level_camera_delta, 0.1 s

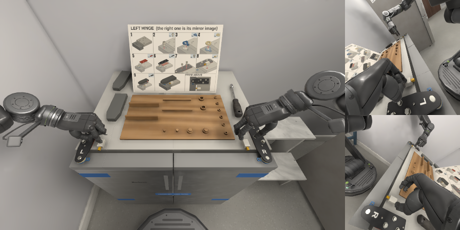R 262 405 259, 0 100 -1, -100 0 2, 41, tips 15 19 124, 24 75 125, 6 75 125, -10 40 66, -21 39 59. L -264 441 261, 28 96 -4, -96 27 -11, 0, tips 21 -44 80, 18 -46 124, 6 -43 75, -10 -40 66, -22 -38 60. Base. Head 0 43. Camera 467, 0 76 65, 100 0 0

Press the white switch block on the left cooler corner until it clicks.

R468498513504500500528t500486500i500515500m500514500r500500500l499500500 L498508498499500502500t501499500i499496501m500500500r500499500l500500500 B500500500
